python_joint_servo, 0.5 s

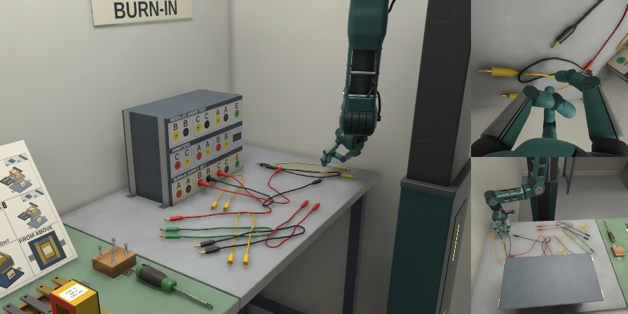R joints 67 3 95 -7 -100 -74, 271 -284 900, 54 6 -84, 83 9 54, 29, tips 0 30 106, 17 10 152, -17 10 152. Torso joints 836. Base. Camera -317 1080 1441, 54 -77 -34, -82 -58 -1
arm.servo_j([1.164, 0.051, 1.659, -0.120, -1.742, -1.294])
arm.gripper.move(0.029)
arm.move_thumb(0.000, 0.030, 0.106)
arm.move_index(0.017, 0.010, 0.152)
arm.move_middle(-0.017, 0.010, 0.152)
torso.move(0.836)
base.move(0.000, 0.000, 0.000)

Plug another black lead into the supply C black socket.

arm.servo_j([0.898, 0.009, 1.733, -0.077, -1.875, -0.550])
